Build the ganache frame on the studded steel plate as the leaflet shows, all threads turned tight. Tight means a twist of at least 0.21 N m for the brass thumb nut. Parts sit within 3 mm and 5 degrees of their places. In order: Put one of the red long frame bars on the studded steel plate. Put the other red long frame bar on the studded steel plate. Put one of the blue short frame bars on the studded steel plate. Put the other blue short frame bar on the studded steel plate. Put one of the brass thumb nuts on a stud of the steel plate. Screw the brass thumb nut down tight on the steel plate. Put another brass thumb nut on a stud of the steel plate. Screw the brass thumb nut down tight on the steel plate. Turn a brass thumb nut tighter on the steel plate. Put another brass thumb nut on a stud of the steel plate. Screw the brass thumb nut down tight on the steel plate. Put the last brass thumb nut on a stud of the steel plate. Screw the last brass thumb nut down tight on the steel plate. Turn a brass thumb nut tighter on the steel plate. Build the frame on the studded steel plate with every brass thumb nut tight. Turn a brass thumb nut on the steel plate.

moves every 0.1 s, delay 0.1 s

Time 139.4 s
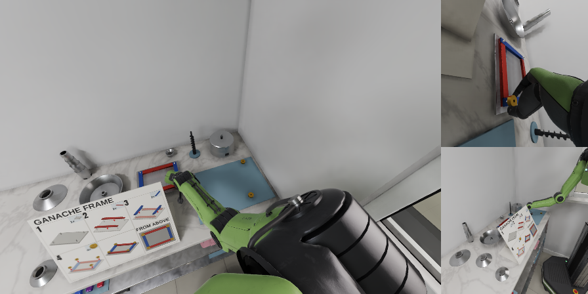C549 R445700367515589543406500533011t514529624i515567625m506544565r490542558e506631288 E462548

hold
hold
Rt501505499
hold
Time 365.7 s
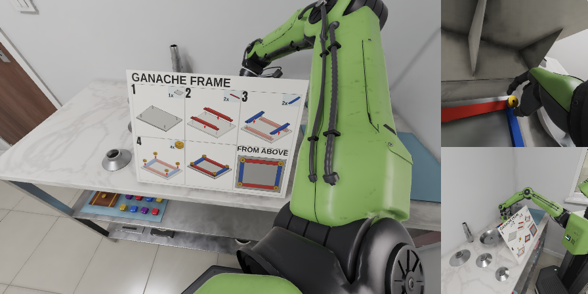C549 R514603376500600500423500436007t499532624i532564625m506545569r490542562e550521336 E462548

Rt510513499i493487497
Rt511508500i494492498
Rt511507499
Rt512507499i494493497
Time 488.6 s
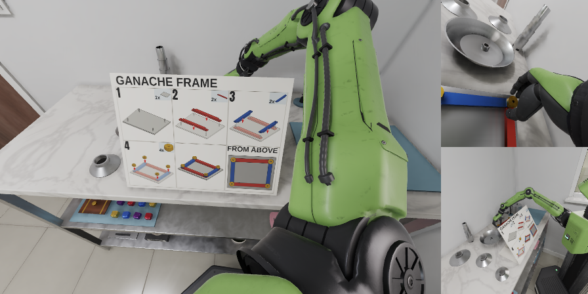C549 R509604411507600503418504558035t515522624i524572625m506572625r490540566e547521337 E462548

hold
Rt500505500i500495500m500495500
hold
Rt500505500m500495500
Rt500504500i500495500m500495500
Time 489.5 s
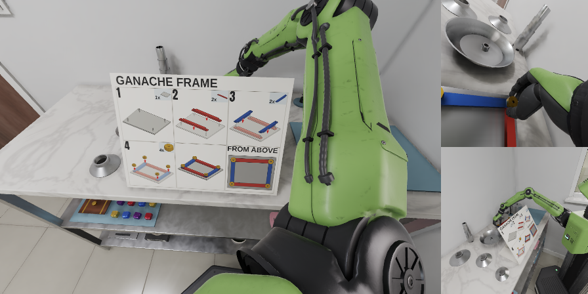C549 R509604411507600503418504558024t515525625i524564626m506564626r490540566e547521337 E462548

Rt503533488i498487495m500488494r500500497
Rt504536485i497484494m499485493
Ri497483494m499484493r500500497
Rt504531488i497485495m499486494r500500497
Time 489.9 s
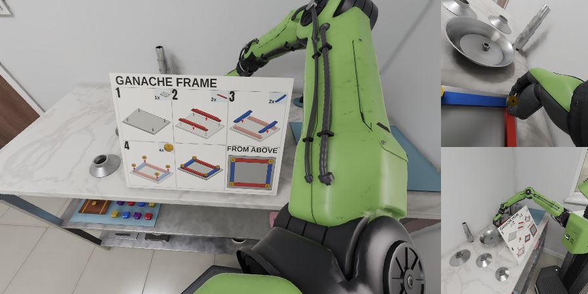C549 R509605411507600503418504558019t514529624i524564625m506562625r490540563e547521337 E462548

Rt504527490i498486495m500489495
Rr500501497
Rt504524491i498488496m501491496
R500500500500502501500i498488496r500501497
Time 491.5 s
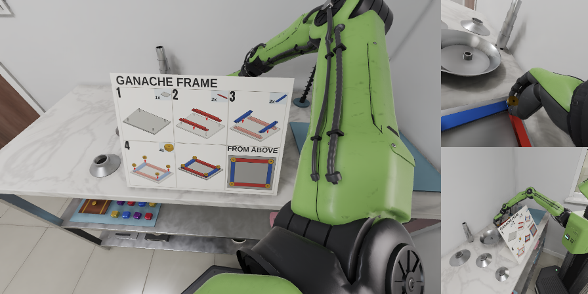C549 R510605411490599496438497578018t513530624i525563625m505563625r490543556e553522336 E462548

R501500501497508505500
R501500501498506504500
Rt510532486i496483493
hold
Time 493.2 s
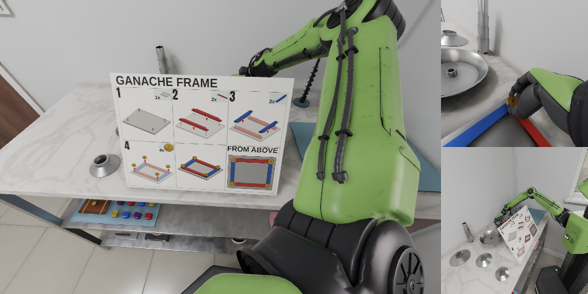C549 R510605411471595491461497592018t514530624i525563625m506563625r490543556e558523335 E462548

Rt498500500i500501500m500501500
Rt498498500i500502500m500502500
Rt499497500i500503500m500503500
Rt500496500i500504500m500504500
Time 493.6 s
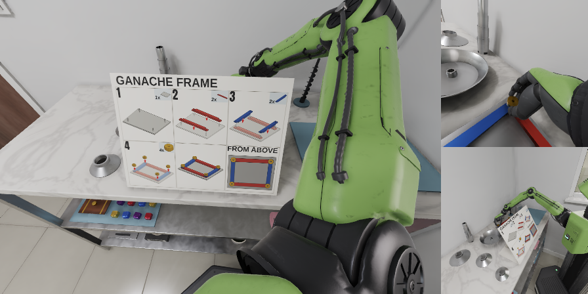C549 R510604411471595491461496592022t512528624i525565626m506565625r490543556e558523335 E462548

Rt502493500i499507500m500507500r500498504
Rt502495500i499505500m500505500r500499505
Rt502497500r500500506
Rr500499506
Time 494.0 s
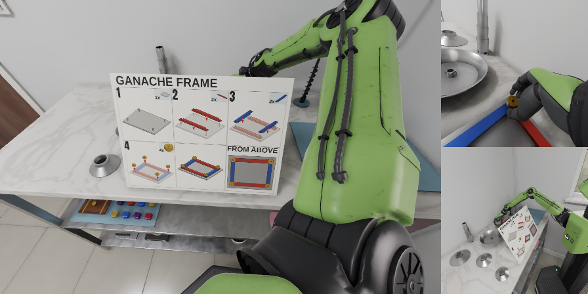C549 R510605411471595491462497592035t514522624i524572626m506572625r490542559e558523335 E462548

hold
Rr500498504
Rm501500500
hold
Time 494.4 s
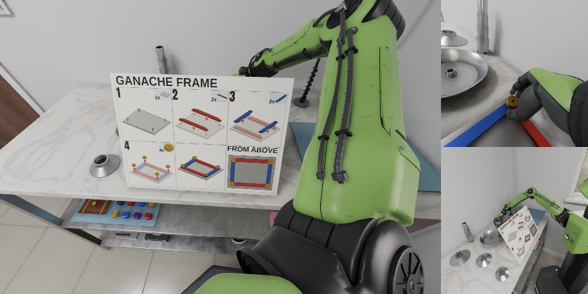C549 R510605411471595491462497592036t514521624i524572626m506572625r490540565e558523335 E462548

hold
R499500500502496497500
R499500500503492494500
R498499500504489492500
R498499499505487491500
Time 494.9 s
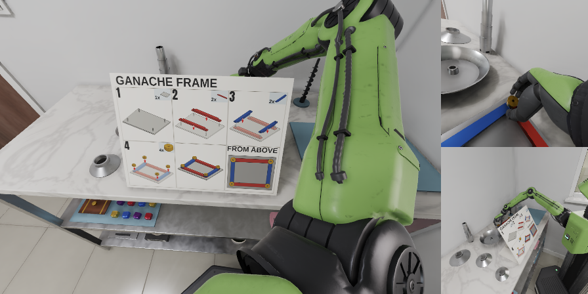C549 R510605411475597492456496590036t514521624i524572626m507572625r490540566e556523335 E462548

R498499499505487491500
R498500499504487492500
R498500499504487492500
R498500499504486492500
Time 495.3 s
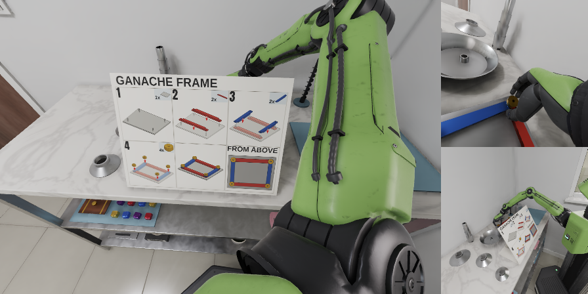C549 R509605411489599495439497579036t514521624i524572626m507572625r490540566e553522336 E462548

R498499500504487492500
R498499500504487493500
R499500499503487493500
R499501499503486492500
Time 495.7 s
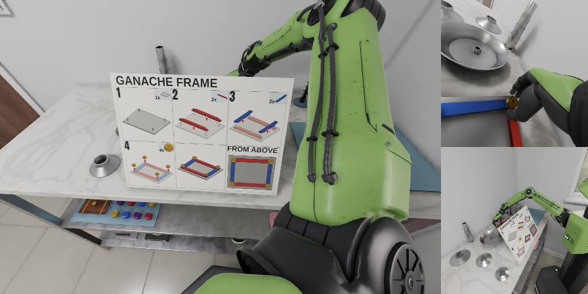C549 R509604411501600501425500566036t514521624i524572626m507572625r490540566e549521336 E462548

R498500499503487492500
R498499500502487493500
R499500499502487493500
R499500499502486493500
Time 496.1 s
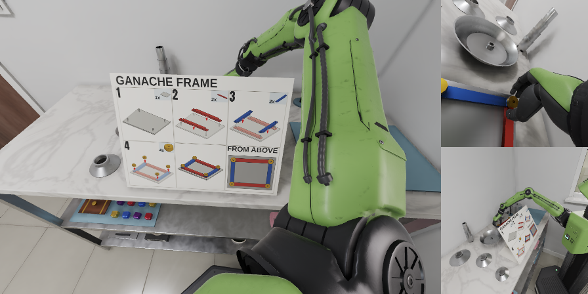C549 R509605411512599506413507549036t514521624i524572626m507572625r490540566e546521337 E462548

R499500499502485493500
R498500499502486493500
R499500499501491496500
hold
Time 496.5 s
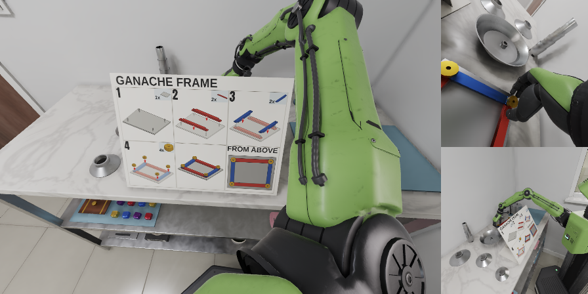C549 R509605411520597513406516530036t514521624i524572626m507572625r490540566e542522338 E462548

hold
R500500500
Rt501503500i500494499m500496500
Rt501504500m500495500
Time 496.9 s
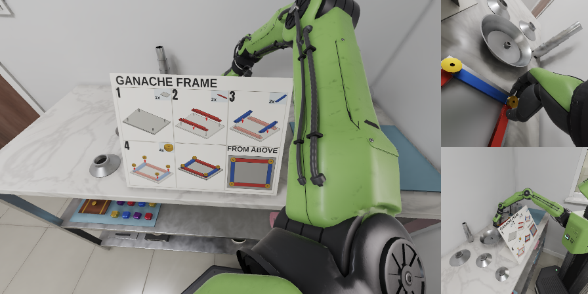C549 R509605411521597513405517528036t514521624i524572626m507572625r490540566e541522338 E462548

Ri500494500m500495500
Rt500503500i500496500m500495500
Rt500503500i500496500m500495500
Rt500503500i499500500m500495500
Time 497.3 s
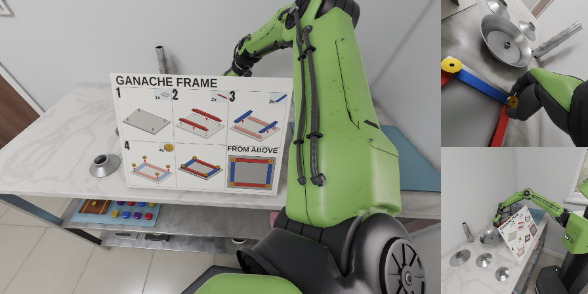C549 R509605411521597513405517528026t515525624i524566626m507567625r490540566e541522338 E462548

Rt500499500i499499500m500499500
Rt501512497i499493498m499494497r500500499
Rt502525492i498486496m499488494r500500497
Rt503529490i498485495m499485493
Ri498485495r500500497
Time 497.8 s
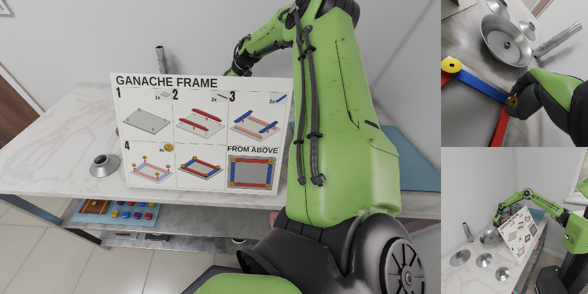C549 R509605411521597513405517528021t516528624i524564625m506564625r490540564e541522338 E462548

Rt502529489i498484495m499485494r500500497
Rt502532487i497482494m499484493
Rr500500497
Rr500501497
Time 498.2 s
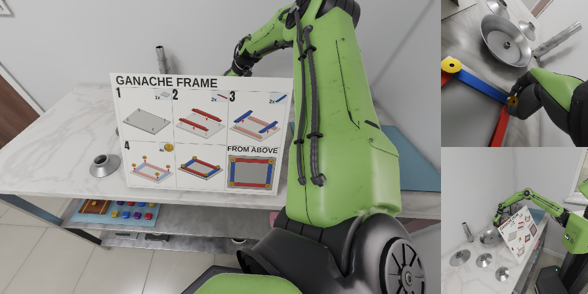C549 R509605411521597513405516528019t516529624i524564625m505562625r490540561e541522338 E462548

hold
R500499500499503501500
R500499501499507503500i498482493r500501498
R500499501499508503500
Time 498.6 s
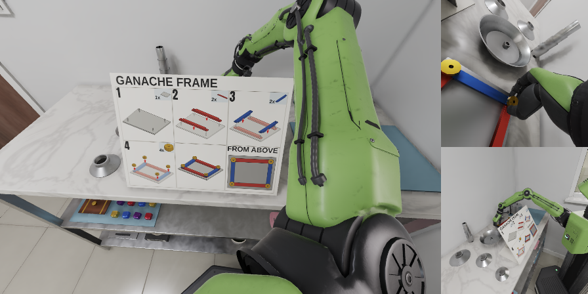C549 R509605410520597512406515531019t515529624i523564625m505563625r490541558e542522338 E462548

R500499501499507503500
R500499501499507503500r500501499
R501499500500507504500
R501499500500507504500
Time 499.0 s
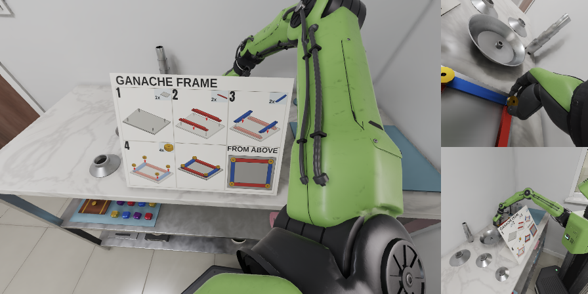C549 R509605411516598508409511541019t514529624i525563625m505562625r490542556e543522338 E462548

R501499501499507504500
R500499501499507503500
R500499501499507503500
R501499501499508504500
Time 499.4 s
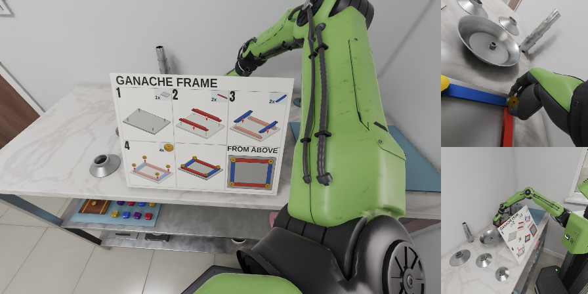C549 R509605411511599506414507550018t512529624i525562625m505562625r490543556e546521337 E462548

R501499501498508504500
R501499501498507504500
R501500501499507504500t509531487
hold
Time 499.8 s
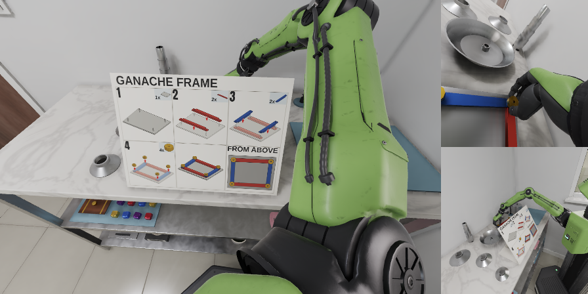C549 R509604411506600502419503559018t510530623i525562625m505563625r490543556e548521337 E462548

hold
hold
R500499501499503502500
R501499501499506503500t511531487i495483494
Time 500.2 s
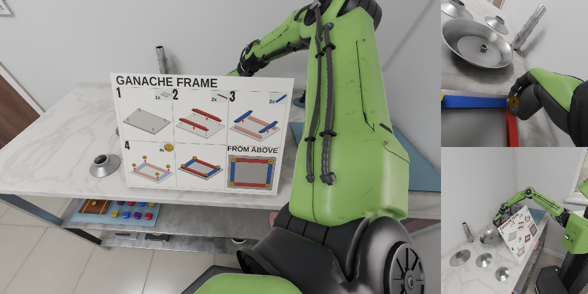C549 R509604411504600502421502561018t510530623i525562625m505563625r490543556e549521337 E462548

R501500501498508504500
R501500501498508505500
R501500501498508505500
R502500501498508504500t513531487i497482493
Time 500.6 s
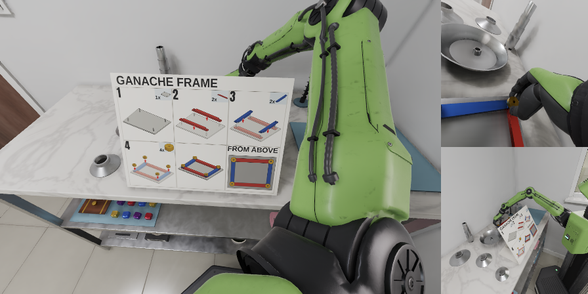C549 R509604410498600499428499569018t509530623i523562625m505564625r490543556e551521336 E462548

R502500502498509505500
R502500502498510506500
R502500501498507504500t515531487m500483492
hold
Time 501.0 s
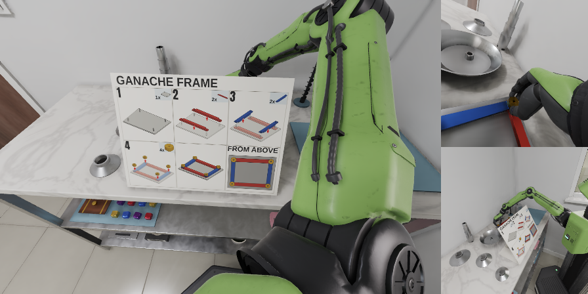C549 R509604410490599496436497577018t509530623i523563626m505564625r490543556e553522336 E462548

hold
Rt511523492i498486495m500487495
Rt504508498i499495498m500495498
Rt499499500i500501500m500501500
Rt499498500i499502500m500502500
Rt500497500i499503500m500503500
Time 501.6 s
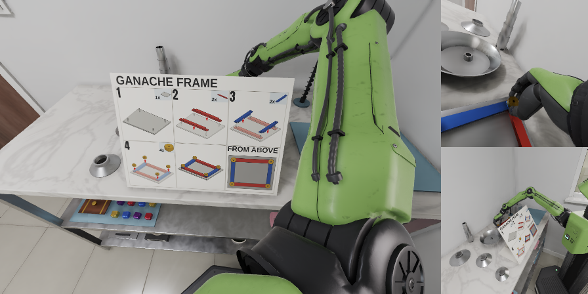C549 R509604410490599496437497578020t510529623i524564626m505565626r490543556e553522336 E462548

Rt500496500i499503500m500504500
Rt502494500i500507499m500506499r500498504
Rt503495501m501504500r500499505
R499500500t504497501i500504500m501502500r500499505
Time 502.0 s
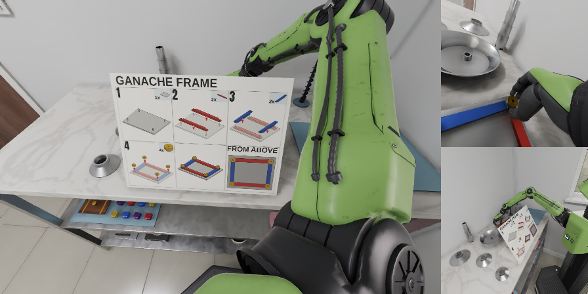C549 R510604411490599496437497578029t510525623i523569626m505570625r490542557e553522336 E462548

Rr500499506
Rt502500500i500499500
Rt501500500r500499504
hold
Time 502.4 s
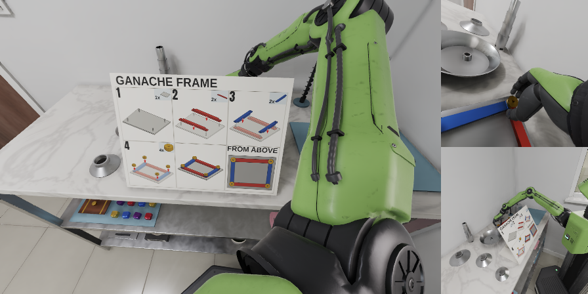C549 R509604411490599496438497578035t514522624i523573626m506572625r490540564e553522336 E462548

hold
R500493500500498500500
R499485500499496501500
R499480500499495501500
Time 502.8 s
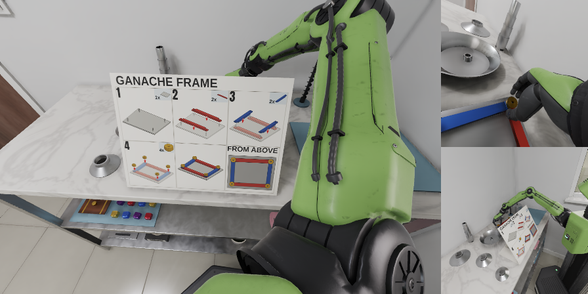C549 R509602411490599496436497577035t514522624i523572625m506572625r490540566e553522336 E462548

R500480500500495501500
R500487500
hold
hold
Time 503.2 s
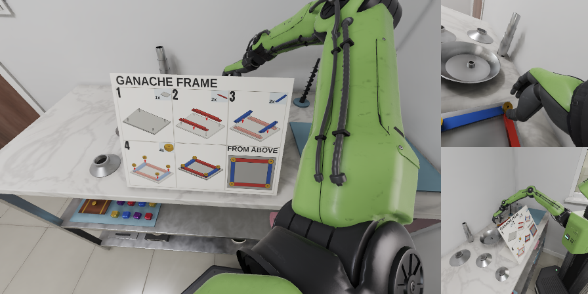C549 R509596411489599495432496573035t514522624i523572625m506572625r490540566e553520335 E462548

hold
Rt500499501i500502501
Rt500492502i499510502m499491494
Rt500480502i496522502m499476477
Rt501472499i496528499m500474462
Rt501474497i495523497m499483461
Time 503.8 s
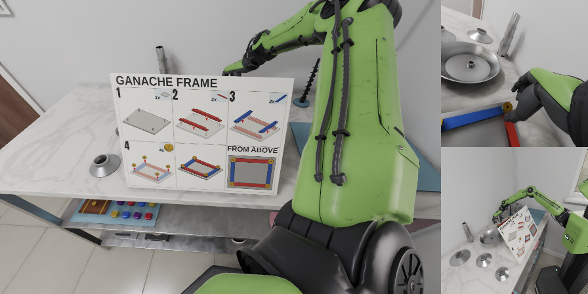C549 R509596411489599495432496573047t514509627i522588628m506555611r490540566e553520335 E462548

Ri498513496m501494473
Ri496505498m501500487
Rm501499494
hold
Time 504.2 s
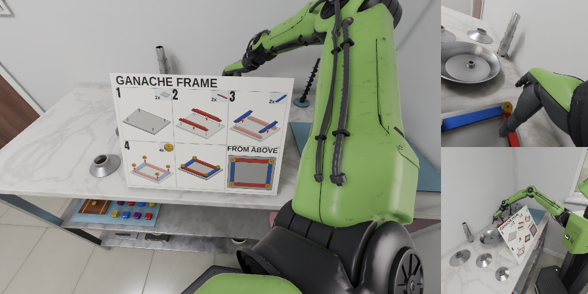C549 R509596411489599495432496573071t515488623i517603625m506544577r490540566e554520335 E462548

Rm500499498
hold
R499498497500498500500t500513501i500492501
R497495492500494500500t500516501i500489501
R495491486500490500500t500515501i500488501
